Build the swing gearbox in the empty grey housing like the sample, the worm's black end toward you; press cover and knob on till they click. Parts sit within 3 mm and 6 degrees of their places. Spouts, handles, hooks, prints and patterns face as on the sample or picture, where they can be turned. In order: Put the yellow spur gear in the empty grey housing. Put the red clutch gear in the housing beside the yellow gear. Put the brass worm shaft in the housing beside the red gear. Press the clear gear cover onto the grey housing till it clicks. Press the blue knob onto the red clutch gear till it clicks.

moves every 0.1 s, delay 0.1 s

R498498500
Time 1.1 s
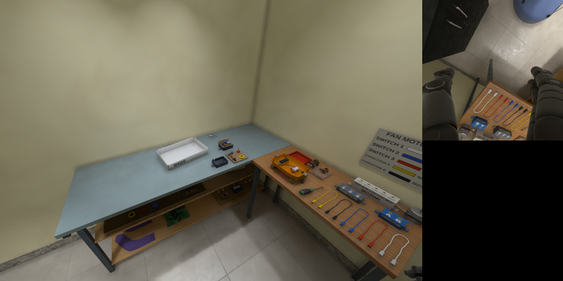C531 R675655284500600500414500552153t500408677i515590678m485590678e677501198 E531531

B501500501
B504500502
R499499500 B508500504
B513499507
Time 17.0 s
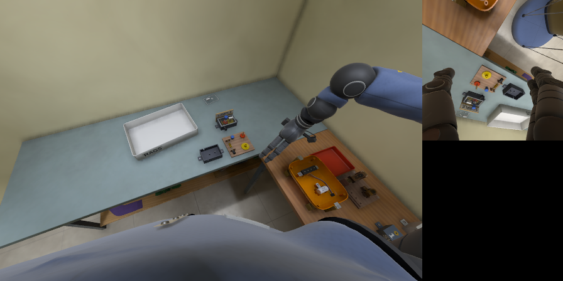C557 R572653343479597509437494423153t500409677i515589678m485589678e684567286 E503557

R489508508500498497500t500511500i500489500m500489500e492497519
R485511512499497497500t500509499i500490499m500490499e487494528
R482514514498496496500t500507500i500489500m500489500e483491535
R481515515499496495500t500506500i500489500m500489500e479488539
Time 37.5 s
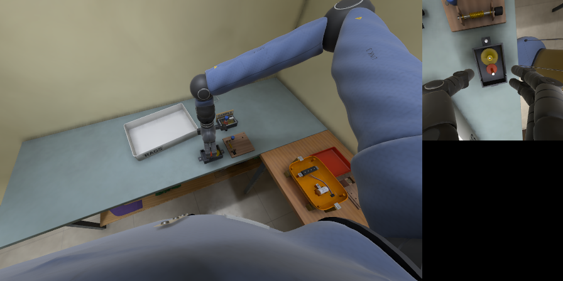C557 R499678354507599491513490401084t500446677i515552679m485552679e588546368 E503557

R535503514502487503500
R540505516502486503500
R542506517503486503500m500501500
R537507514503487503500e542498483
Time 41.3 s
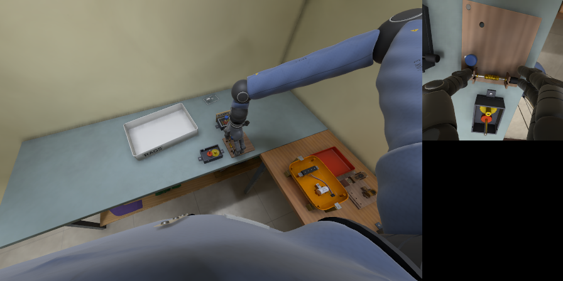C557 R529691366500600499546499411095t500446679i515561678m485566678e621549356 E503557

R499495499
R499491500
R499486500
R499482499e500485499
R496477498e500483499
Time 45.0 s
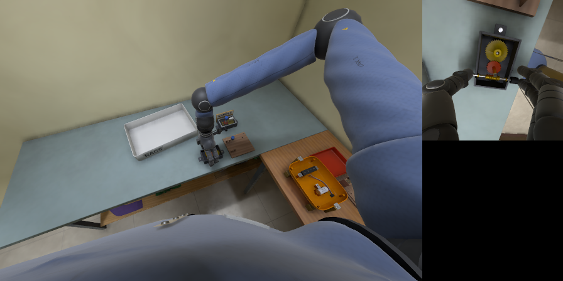C557 R494689351502600496547495412094t500448679i515561678m485567678e586552369 E503557

R500503499
R500503499
hold
R499500499
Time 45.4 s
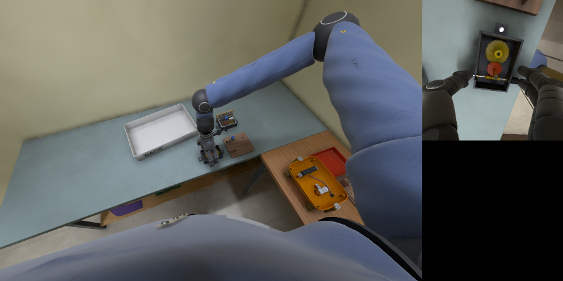C557 R494691351502600496547495412094t500448679i515561678m485567678e586554369 E503557

R499499499
hold
hold
hold
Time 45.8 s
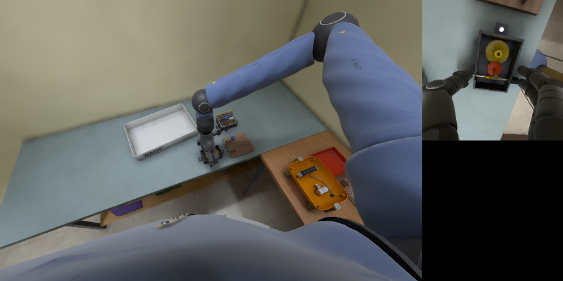C557 R494691351502600496547495412094t500448679i515561678m485567678e585554369 E503557

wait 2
Rt500506500m500493501
R500499498t500501500m500499500
R501499497t500499500i500502500m500501500
R501499496t500497500i500503500m500503500
R500498496t500497500i500505500m500504500
R500496497t500498500m500503500
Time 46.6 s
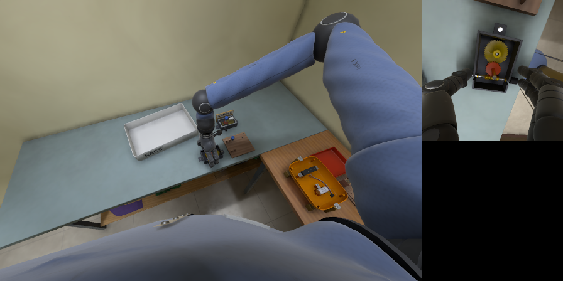C557 R495691350502600496546495412099t500444679i515562678m485569678e586554369 E503557

R500492497m500499500
R500489498m500496500
R500492499m500495500
hold
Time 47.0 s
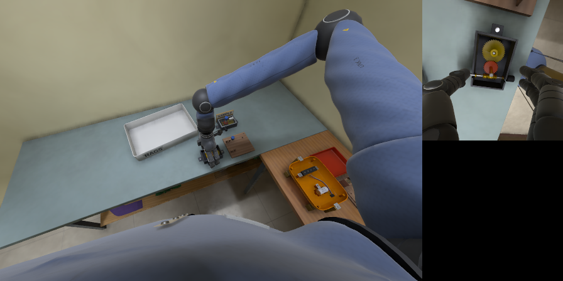C557 R495689350502600496546495412105t500441679i515566678m485570678e587552369 E503557

hold
Rt500502501
R498501499t500503501
R498503499
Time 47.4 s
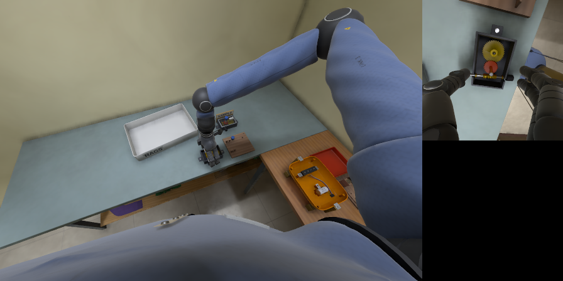C557 R495688350502600496547495412103t500441679i515566678m485566678e587552369 E503557

R498504499t500503500
R499504499
R499504499
R499504499
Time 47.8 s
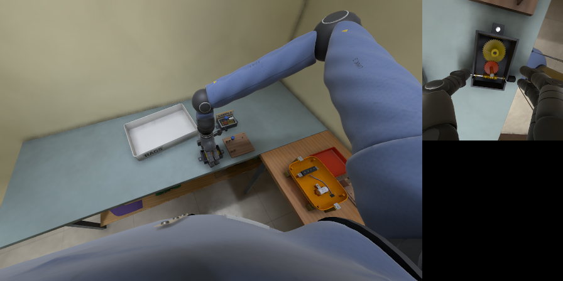C557 R495690350502600496546495412102t500442679i515566678m485566678e586553369 E503557

hold
hold
Rt500503499
hold
Rt500496499i500503500m500502500
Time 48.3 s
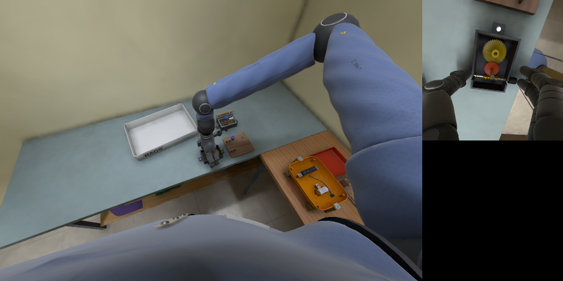C557 R495691350502600496546495412102t500442679i515566678m485566678e586554369 E503557

R499499499t500485499i500507500m500507500
R499499500t500481498i500507500
R499499501t500487498
Rt500495499
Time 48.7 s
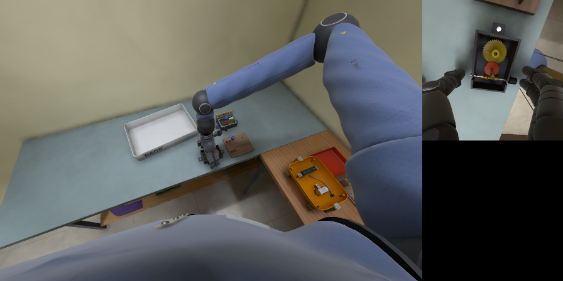C557 R495692350502600496547495412123t500427677i515572679m485572678e586555369 E503557

R498498500
R498496499
R499492499
R499489499
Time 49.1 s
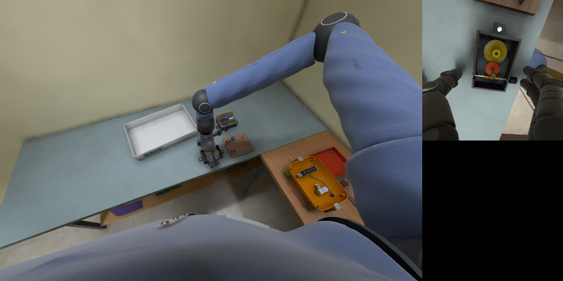C557 R495691350502600496546495412126t500425677i515573679m485573678e586554369 E503557

R499492500
hold
hold
hold
R499495499t500511500i500493500m500492500
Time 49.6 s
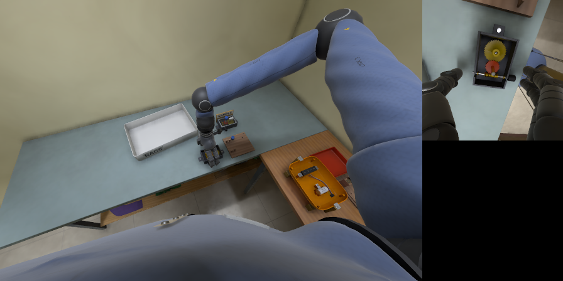C557 R495688350502600496546495412126t500425677i515573679m485573678e586552369 E503557

R499490499t500514500i500489500m500489500
R500485499i500489500m500489500
R500483498i500489500m500489500
R499482499t500503500i500489500m500489500e502487499
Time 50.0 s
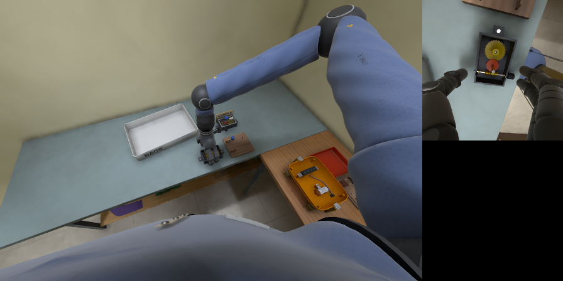C557 R495685351502600496546495412104t500437677i515564678m485564678e587550368 E503557

R499482501500501500500t500503500i500489500m500489500e504484499
R499483508500504500500t500506500i500489500m500488500e506488498
R499486516500509500500t500508500i500489500m500488500
R499491523499517500500t500509500i500488500m500488500
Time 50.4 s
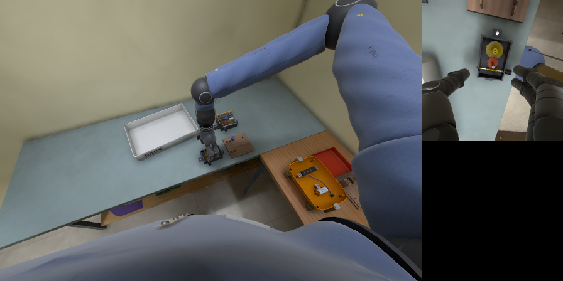C557 R495677352502600496544496410088t500441677i515551678m485551678e588544368 E503557

R500494527499524500500t500509500i500488500m500488500
R500498529500527500500t500511500i500488500m500488500
R500499532500528499500t500512500i500487500m500488500
R499500534500528499500t500512500i500487500m500487500e504507499
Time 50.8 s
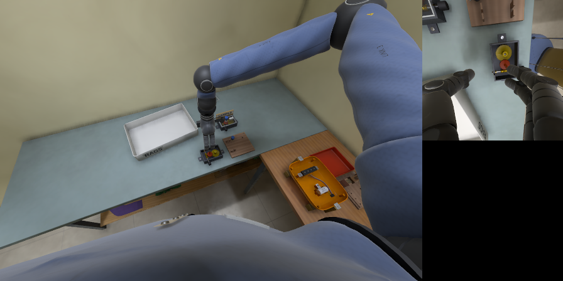C557 R495674364500600495512495401062t500452677i515537679m485536678e593544367 E503557

R499500534500527500500t500512500i500489500m500489500e506505499
R499499534500527500500t500513500i500494500m500494500
R500499534501527500500t500513500i500496500m500497500
R500501533501527500500t500503499i500496499m500496499
